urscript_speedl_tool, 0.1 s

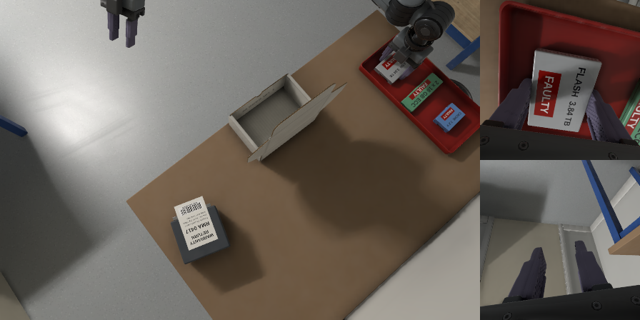R -309 803 528, -25 81 -53, 90 0 -43, 40. L 467 920 516, 0 100 0, 67 0 -74, 70. Base. Camera 939, 0 97 24, 100 0 0

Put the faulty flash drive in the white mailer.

speedl(in_tool([0.000, 0.000, 0.000, 0.00, 0.00, 0.00]), a=5) # right
rq_move(147) # right
speedl(in_tool([-0.001, -0.001, -0.047, 0.00, 0.00, 0.00]), a=5) # left
rq_move(82) # left
set_base([0.000, 0.000, 0.00])
